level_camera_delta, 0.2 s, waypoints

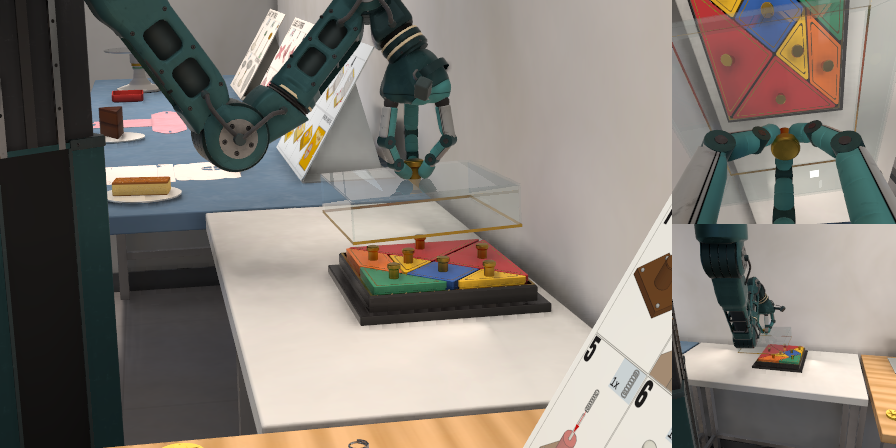R 103 285 1516, 0 100 1, -89 0 46, 12, tips 0 -13 151, 13 7 151, -13 8 152. Base. Camera 439, 0 23 97, 100 2 0

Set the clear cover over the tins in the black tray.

R512503450499500500488t500515492i481489488m519489488 B501500500
